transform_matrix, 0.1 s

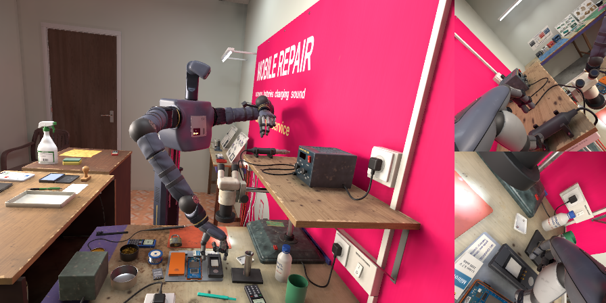R 573 -373 52, 18 -19 -96, 73 69 0, 41, tips 15 9 125, 15 85 126, 7 44 74, -10 40 66, -22 40 59. L 490 59 470, 23 -25 -94, -63 70 -34, 46, tips 15 -16 124, 24 -77 126, 6 -77 125, -10 -40 66, -21 -39 59. Base. Camera 1062 -1046 630, -56 80 -21, 80 59 9
right matrix: -0.664 0.725 0.180 0.573 0.699 0.688 -0.192 -0.373 -0.264 -0.002 -0.965 0.052; gripper: 0.041; thumb: 0.015 0.009 0.125; index: 0.015 0.085 0.126; middle: 0.007 0.044 0.074; ring: -0.010 0.040 0.066; little: -0.022 0.040 0.059
left matrix: -0.746 -0.625 0.229 0.490 -0.666 0.703 -0.251 0.059 -0.004 -0.340 -0.941 0.470; gripper: 0.046; thumb: 0.015 -0.016 0.124; index: 0.024 -0.077 0.126; middle: 0.006 -0.077 0.125; ring: -0.010 -0.040 0.066; little: -0.021 -0.039 0.059
base: 0.000 0.000 0.000

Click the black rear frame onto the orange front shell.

right matrix: -0.658 0.731 0.178 0.574 0.705 0.682 -0.194 -0.371 -0.263 -0.002 -0.965 0.044; index: 0.015 0.086 0.126; ring: -0.010 0.040 0.067; little: -0.021 0.040 0.059
left matrix: -0.746 -0.625 0.228 0.490 -0.666 0.703 -0.251 0.059 -0.003 -0.340 -0.941 0.470; little: -0.022 -0.039 0.059
